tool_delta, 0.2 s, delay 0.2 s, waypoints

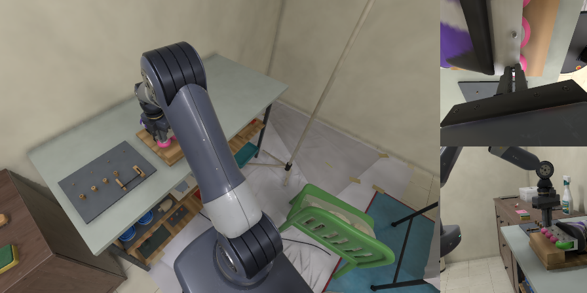R -228 621 553, 1 100 0, 90 0 -43, 8. Base. Camera 720, 1 78 63, 100 -1 0

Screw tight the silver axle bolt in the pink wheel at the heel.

R500500500500500604492 B500500500
